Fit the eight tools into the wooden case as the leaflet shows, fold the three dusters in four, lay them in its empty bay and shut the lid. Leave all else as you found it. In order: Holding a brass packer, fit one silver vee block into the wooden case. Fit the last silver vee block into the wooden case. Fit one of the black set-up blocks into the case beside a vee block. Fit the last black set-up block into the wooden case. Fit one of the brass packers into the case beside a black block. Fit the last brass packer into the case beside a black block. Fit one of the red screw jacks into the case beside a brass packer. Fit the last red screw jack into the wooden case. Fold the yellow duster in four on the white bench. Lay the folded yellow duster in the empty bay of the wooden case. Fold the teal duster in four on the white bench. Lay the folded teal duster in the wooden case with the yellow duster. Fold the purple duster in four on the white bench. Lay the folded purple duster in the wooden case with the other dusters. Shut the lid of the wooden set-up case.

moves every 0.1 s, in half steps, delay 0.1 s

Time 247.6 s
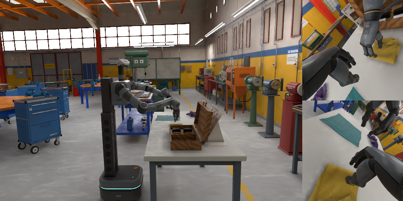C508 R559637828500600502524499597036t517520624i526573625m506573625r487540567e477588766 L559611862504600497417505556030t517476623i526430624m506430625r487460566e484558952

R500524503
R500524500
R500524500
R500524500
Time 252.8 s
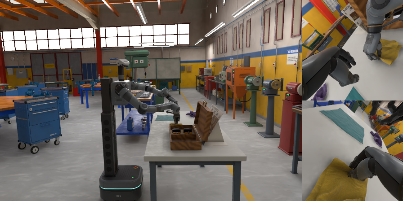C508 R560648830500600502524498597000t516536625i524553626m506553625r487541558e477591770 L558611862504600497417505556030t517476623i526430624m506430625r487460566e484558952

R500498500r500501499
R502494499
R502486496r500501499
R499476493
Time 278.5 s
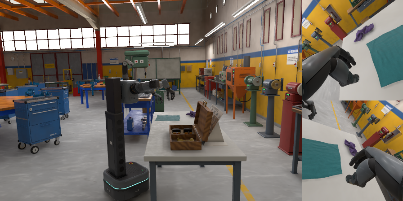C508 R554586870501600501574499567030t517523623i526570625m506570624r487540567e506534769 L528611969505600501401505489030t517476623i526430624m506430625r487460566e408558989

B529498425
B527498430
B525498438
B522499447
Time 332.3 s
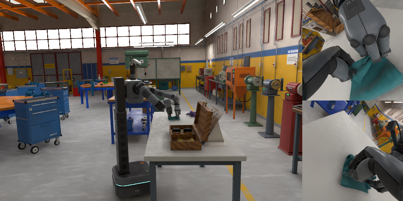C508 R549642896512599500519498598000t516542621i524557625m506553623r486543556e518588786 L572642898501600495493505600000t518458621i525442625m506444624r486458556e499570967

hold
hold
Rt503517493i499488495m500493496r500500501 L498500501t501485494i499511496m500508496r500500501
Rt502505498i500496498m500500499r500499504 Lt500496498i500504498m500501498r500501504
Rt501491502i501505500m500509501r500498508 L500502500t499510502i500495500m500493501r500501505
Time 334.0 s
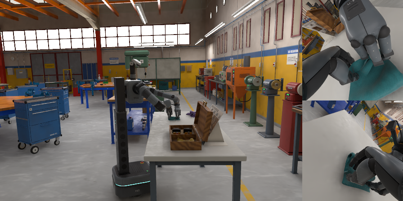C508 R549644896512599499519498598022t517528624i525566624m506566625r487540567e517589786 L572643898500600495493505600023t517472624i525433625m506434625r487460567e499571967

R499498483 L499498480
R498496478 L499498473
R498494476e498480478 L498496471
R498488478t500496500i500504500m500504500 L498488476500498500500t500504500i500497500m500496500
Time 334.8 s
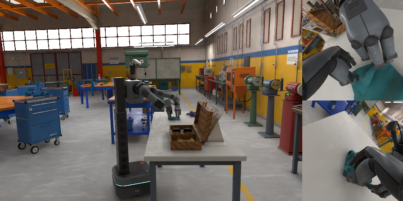C508 R548639889512599500519498598029t517524624i526569624m506569625r487540567e517583779 L571639890501600495491505599029t517476624i526431625m506430625r487460567e501569965

R501450507 L500448510500494500500
R501454507t500498500i500502500m500502500 L502452516500492500500t500505500i500495500m500495500e495470522
R501464507 L507458525500486500500
R503476508500498503500m500502500 L510468538498480501500
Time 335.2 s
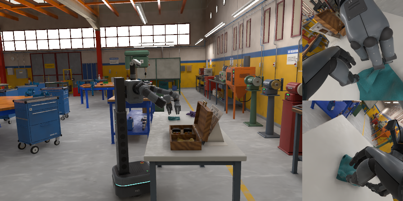C508 R548628891512599500519498598031t517523624i526571624m506571625r487540567e520579779 L572627893501600495485505599034t517478624i526428625m506428625r487460567e499561972

R507486509i500501500 L514478553498474501500
R509496508501498504500 L520484563500470500500
R508500507501500504500 L521488568500466500500
R508500507501500504500 L521488568500466500500
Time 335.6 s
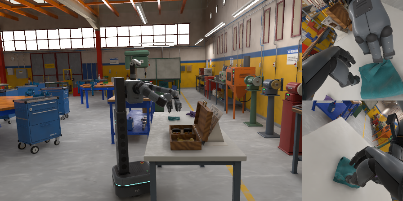C508 R550625892510600500518498598033t517522624i526572624m506572625r487540567e522578781 L575622905502600495465505593039t517481624i526425625m506425625r487460567e494558979

R506500508 L520488566500466500500e477480529
R508500507500498503500 L522488567500466500500e477478526
R508500507501498504500 L522488567500466500500
R509500508501498504500 L521488568500466500500
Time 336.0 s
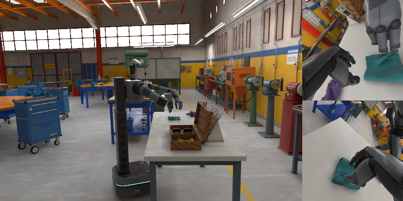C508 R551625893508600500517499599033t517522624i526572624m506572625r487540567e523578782 L579620918503600495445505583040t517481624i526425625m506425625r487460567e490555983

R508500507 L521488568500466500500
R508500507501500504500 L521488568500466500500
R508500507501500504500 L521488568502466499500
R508500507501498504500 L522488567502466499500
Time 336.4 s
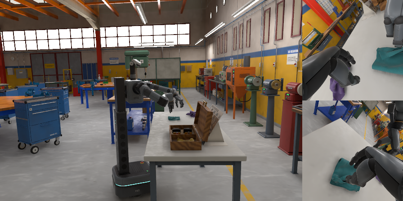C508 R553625895505600501516499599033t517522624i526572624m506572625r487540567e525577784 L584617932503600496425505566040t517481624i526425625m506425625r487460567e485553988

R508500507 L521488565500468500500e487484510
R508500507501500504500 L520488566500468500500
R508500507501500504500 L520488563500468500500
R505498506 L517490553502472499500
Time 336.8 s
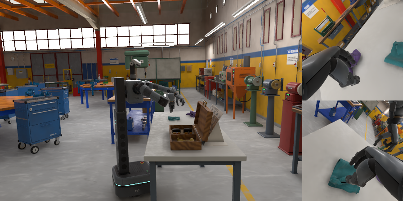C508 R555626897502600501516499599033t517522624i526572624m506572625r487540567e526577786 L589615947504600497411505546040t517481624i526425625m506425625r487460567e483550990

R504500505 L511492537502482499500
L508496519500490500500
R502500499 L503498508
hold
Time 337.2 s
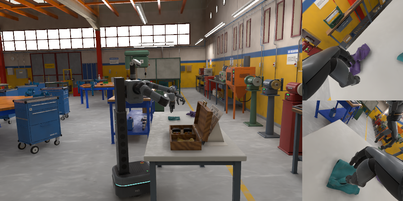C508 R555626898501600502515498599033t517522624i526572624m506572625r487540567e527577787 L591613956505600498405505532040t517481624i526425625m506425625r487460567e482550990

hold
hold
R503504508501498502500t500498500i500501500m500501500
R507508515
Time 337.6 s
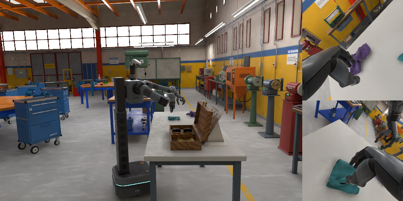C508 R556626898501600502515498599033t517522624i526572624m506572625r487540567e527577787 L592613956505600498405505532040t517481624i526425625m506425625r487460567e482550990

R513516526500496500500t500499500
R519522536499494498500
R523526548500492500500
R526530551500492500500
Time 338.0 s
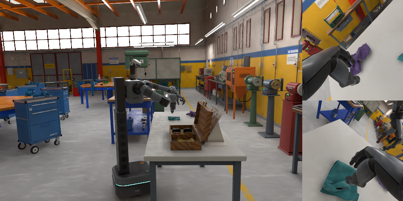C508 R559630904500600502512498599036t517521624i526573624m506573625r487540567e529579793 L592613956505600498405505532040t517481624i526425625m506425625r487460567e482550990

R522532544500494500500
R517530535502494499500
R510528523
R506526511
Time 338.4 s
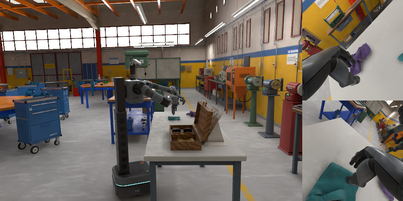C508 R563637913500600502506498600036t517521624i526573624m506573625r487540567e532582804 L592613956505600498405505532040t517481624i526425625m506425625r487460567e482550990

R502526503
R500528500500500500500
R500528500
R500526500
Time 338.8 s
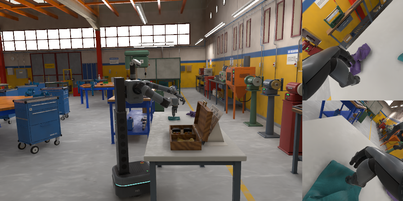C508 R564642914500600502506498600036t517521624i526573624m506573625r487540567e532584806 L592613956505600498405505532040t517481624i526425625m506425625r487460567e482550990

R500522500
R500520500
R500514500
R500508500
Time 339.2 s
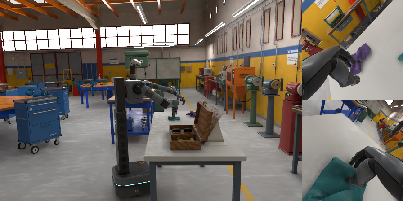C508 R564647914500600502506498600036t517521624i526573624m506573625r487540567e531586807 L592613956505600498405505532040t517481624i526425625m506425625r487460567e482550990

R500504500
hold
hold
R500504500
hold
R499504498
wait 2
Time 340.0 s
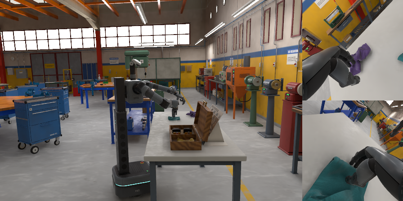C508 R564648914500600502506498600035t517521624i526573624m506573625r487540567e531586807 L591613956505600498405505532040t517481624i526425625m506425625r487460567e482550990

Rt500501500i500499500m500499500
R500504500t501506499i500498500m500497499
Rt501515497i499494499m500493498r500500497
Rt502523494i499490498m500490497
Ri499490498m500491497r500500497
Rt501513496i499492498m500492498r500500497
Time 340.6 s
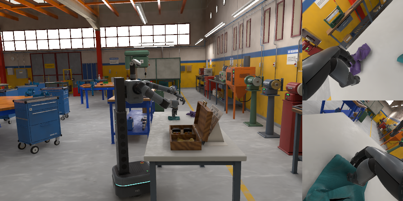C508 R564648914500600501506499600017t517533621i525567624m506567623r487540565e531587807 L591613956505600498405505532040t517481624i526425625m506425625r487460567e482550990

R500500503t500502500i500497500m500497500r500500497
Rt500498502r500500497
Rt499496502i500500501m500500501r500500497
Rt499495502m500500501
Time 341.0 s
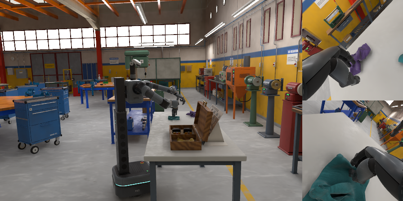C508 R564648914500600502506498600003t518541620i525561623m506561622r487540561e531587808 L591613956505600498405505532040t517481624i526425625m506425625r487460567e482550990

Rt499495502i500501501m500501501r500500499
R498498501t499491503i500503501m500503502r500500507
Rt500495502i500502500m500502501
R501500502t500493502i500501500m500501501
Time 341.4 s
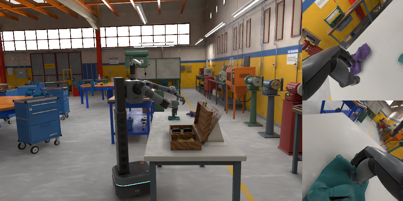C508 R564648914500600502506498600011t517535622i525563624m506563624r487540563e531587808 L591613956505600498405505532040t517481624i526425625m506425625r487460567e482550990

R501502502t500495502i500500501
Rt499494502i500500501r500500501
Rt499497501
Rt499504500i500495499m500496500
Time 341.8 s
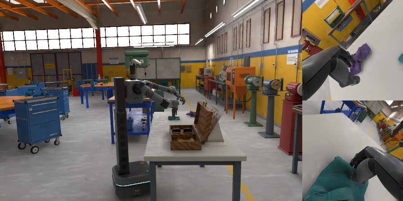C508 R564648915500600502506498600015t517532624i525564625m506563624r487540567e531587808 L591613956505600498405505532040t517481624i526425625m506425625r487460567e482550990

Rt500505500i499494500
Rm500496500
R500504500t500505500i500496500m500495500
Rt500505500i499494500
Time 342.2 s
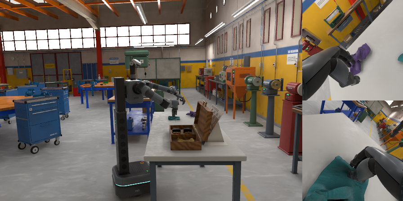C508 R564648915500600502506498600006t517536624i524558625m506559624r487540567e531587808 L591613956505600498405505532040t517481624i526425625m506425625r487460567e482550990

Rt500505500m500495500
Rt500506500i499494500m500495500
Rt500501500i499492499m500495500
Rt500501499m500494499
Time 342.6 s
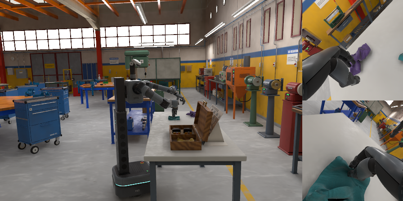C508 R564648915500600502506498600001t516537625i524556626m506555626r487540567e531587808 L591613956505600498405505532040t517481624i526425625m506425625r487460567e482550990

Ri500496499m500493499
Rt501513496i499493497m500495497r500500499
Rt503524493i499489496m500492495r500500497
Rt504532487i499484493m500489492
Rt504532486m500487492r500500497
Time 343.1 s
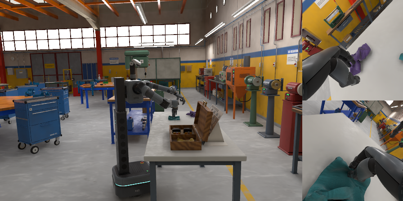C508 R564648915500600502506498600000t516536625i524553625m506553625r487540566e531587808 L591613956505600498405505532040t517481624i526425625m506425625r487460567e482550990

Rr500500497
Rt505530487r500500497
R500504500r500500497
R501504502r500500497
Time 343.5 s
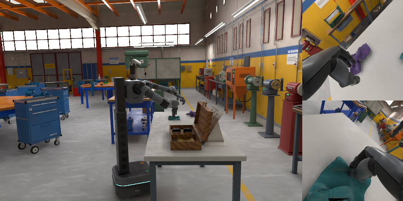C508 R564648915500600502506498600000t516538624i524553626m506553625r487540561e531587808 L591613956505600498405505532040t517481624i526425625m506425625r487460567e482550990

hold
Rr500501498
Rr500501498
hold
Rr500501499
hold
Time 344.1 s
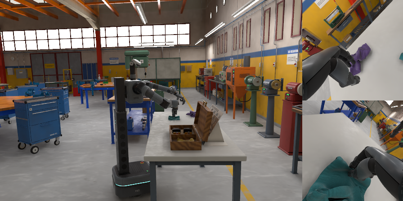C508 R564648915500600502506498600000t516538624i524553626m506553625r487542557e531587808 L591613956505600498405505532040t517481624i526425625m506425625r487460567e482550990

Rr500501499
R499502498r500501499
R499498498
R499490496
R501482494
R499474493
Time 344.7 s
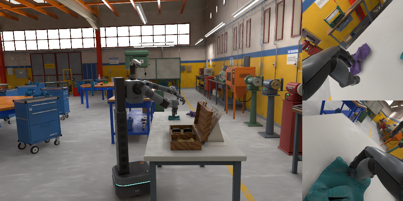C508 R564646914500600502506498600000t516538624i524553626m506553625r486543556e531586808 L592613956505600498405505532040t517481624i526425625m506425625r487460567e482550990

R499468493
R498466491
R498466491
R500466490
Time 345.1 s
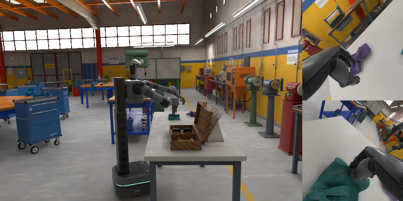C508 R563640913500600502506498600000t516538624i524553626m506553625r486543556e532584805 L592613956505600498405505532040t517481624i526425625m506425625r487460567e482550990

R500464490
R500462487
R502462483
R504458479e507474479
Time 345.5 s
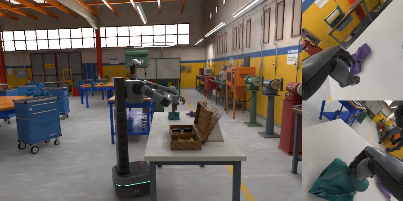C508 R564632910500600502506498600000t516538624i524553626m506553625r486543556e532581802 L592613956505600498405505532040t517481624i526425625m506425625r487460567e482550990

R506456475
R503456475
R503456475
R504456473
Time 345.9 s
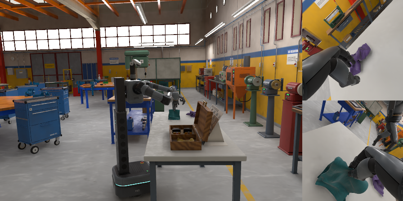C508 R565622905500600502507498600000t516538624i524553626m506553625r486543556e533576797 L592613956505600498405505532040t517481624i526425625m506425625r487460567e482550990

R504456473
R504456473
R506456475
R506456475
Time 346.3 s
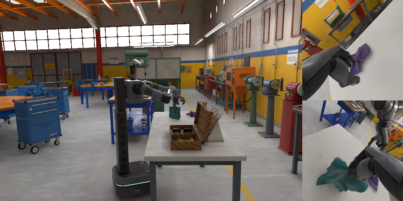C508 R566613899500600502506498600000t516538624i524553626m506553625r486543556e533571792 L592613956505600498405505532040t517481624i526425625m506425625r487460567e482550990

R504456473
R503460478
R504466479
R503474485
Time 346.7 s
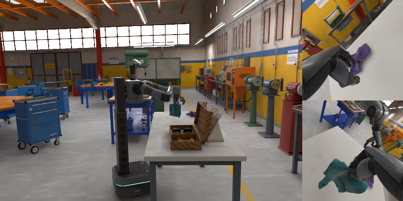C508 R567603894500600502507498600000t516538624i524553626m506553625r486543556e532565787 L592613956505600498405505532040t517481624i526425625m506425625r487460567e482550990

R503482490
R501490494
hold
hold
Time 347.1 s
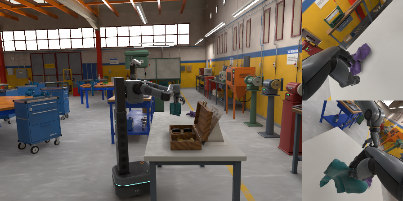C508 R567601892500600502506498600000t516538624i524553626m506553625r486543556e532564786 L592613956505600498405505532040t517481624i526425625m506425625r487460567e482550990

hold
hold
hold
hold
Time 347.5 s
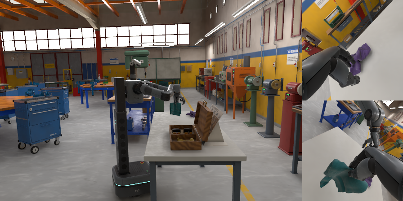C508 R567601892500600502506498600000t516538624i524553626m506553625r486543556e532564786 L592613956505600498405505532040t517481624i526425625m506425625r487460567e482550990

hold
hold
hold
hold
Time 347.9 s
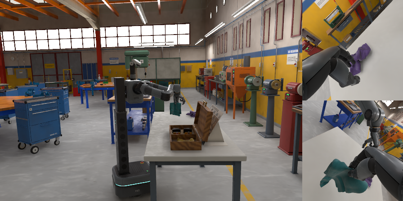C508 R567601892500600502507498600000t516538624i524553626m506553625r486543556e532564786 L592613956505600498405505532040t517481624i526425625m506425625r487460567e482550990

hold
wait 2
Re497520505
Re491548515
Re489560522
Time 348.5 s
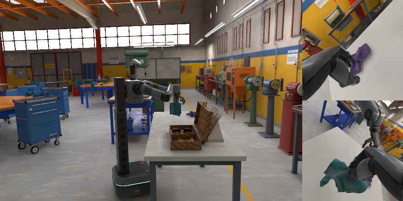C508 R567601892500600502507498600000t516538624i524553626m506553625r486543556e532566787 L592613956505600498405505532040t517481624i526425625m506425625r487460567e482550990

Re489554522
R499498493499502498500
R499498483499504498500e490508490 L500498500
R499496467500508500500e483502475
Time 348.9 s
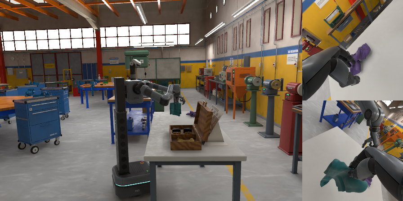C508 R567600891500600502508498600000t516538624i524553626m506553625r486543556e529576790 L592614956505600498405505532040t517481624i526425625m506425625r487460567e482550990

R501494453500512500500
R501492440500516500500
R501492428500520500500
R501490415500522500500
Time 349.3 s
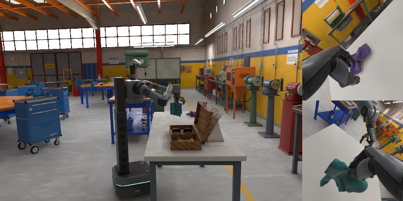C508 R568599880501600502518498598000t516538624i524553626m506553625r486543556e524575782 L592613956505600498405505532040t517481624i526425625m506425625r487460567e482550990

R501490408500524500500
R501490405500526500500
R501488405500526500500
R501488405500524500500
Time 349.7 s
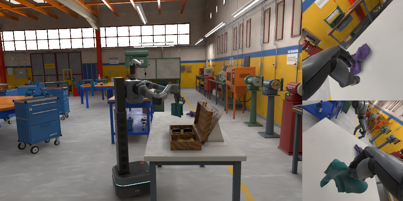C508 R568597860501600503536497593000t516538624i524553626m506553625r486543556e511570767 L592613956505600498405505532040t517481624i526425625m506425625r487460567e482550990

R501490405500524500500e428482458
R501490405500526500500t505530487e428506470
R500490403501526502500e430516479
R497492403500526500500e429520485
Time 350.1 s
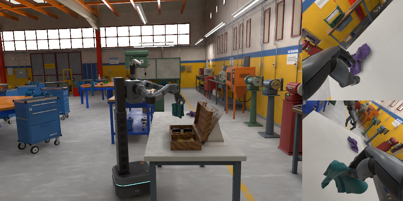C508 R568594837502600503555496584000t515538624i524553626m506553625r486543556e491567756 L592613956505600498405505532040t517481624i526425625m506425625r487460567e482550990

R493492401500524500500
R490494401500524500500
R489496399498524501500
R485496397498524501500
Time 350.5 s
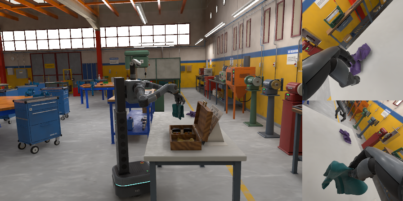C508 R566593818503600503567495574000t515538624i524553626m506553625r486543556e479572754 L592613956505600498405505532040t517481624i526425625m506425625r487460567e482550990

R481498395500524500500
R479498397500524500500
R479498397500524500500
R481498395500524500500
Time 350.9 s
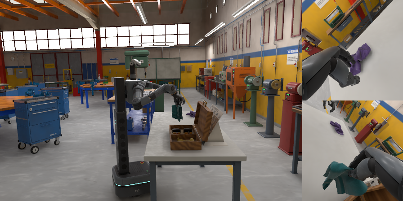C508 R562592793504600503580495559000t515538624i524553626m506553625r486543556e462578756 L592613956505600498405505532040t517481624i526425625m506425625r487460567e482550990

R481500395500524500500
R481500395500522500500
R481498395500524500500e467502506
R479496397500524500500e471498505
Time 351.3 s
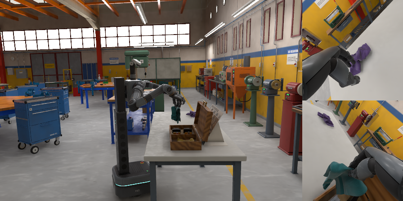C508 R558591773505600503588494546000t515538624i524553626m506553625r486543556e455581758 L592613956505600498405505532040t517481624i526425625m506425625r487460567e482550990

R479496397500524500500e478498505
R480498398500522500500e484498502
R481500400499522498500
R484500403499522498500
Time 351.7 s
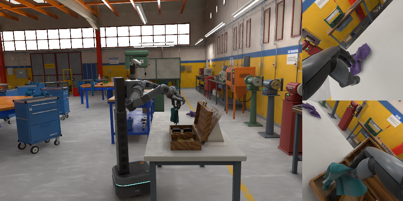C508 R553591751506600502595494530000t515538624i524553626m506553625r486543556e450580759 L592613956505600498405505532040t517481624i526425625m506425625r487460567e482550990

R485500407500520500500
R487500410500518500500
R490500413499518498500
R492502417499516498500
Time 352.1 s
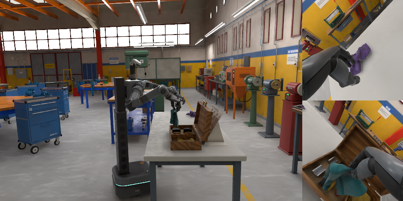C508 R550591731507600502598493516000t515538624i524553626m506553625r486543556e450580759 L592613956505600498405505532040t517481624i526425625m506425625r487460567e482550990

R493504421499516498500
R493504421499516498500
R493504421500514500500
R493504421498514501500
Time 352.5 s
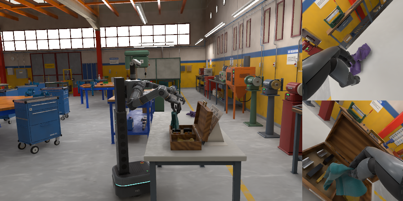C508 R548592713508600501600492504000t515539624i524553626m506553625r486543556e453578757 L592613956505600498405505532040t517481624i526425625m506425625r487460567e482550990

R493506421497516500500e518480488
R493506421499516498500e518476488
R493504424499514498500
R494502428499512498500
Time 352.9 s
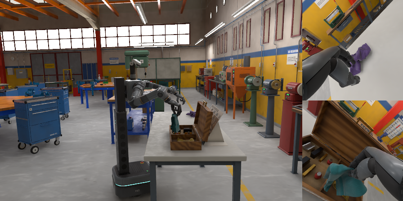C508 R546593694508600500599492493000t515539624i524553626m506553625r486543556e459572754 L592613956505600498405505532040t517481624i526425625m506425625r487460567e482550990

R496504437499512498500
R496504447500510500500
R496502460498508501500
R498498471497506500500
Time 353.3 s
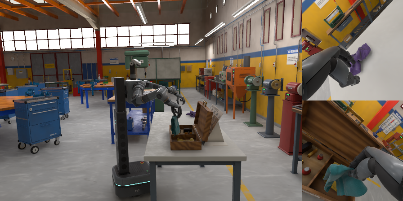C508 R546594683508600500599492486000t515539624i524553626m506553625r486543556e464569752 L592613956505600498405505532040t517481624i526425625m506425625r487460567e482550990

R498498481
R498500491500502500500
R500500497500502500500
hold
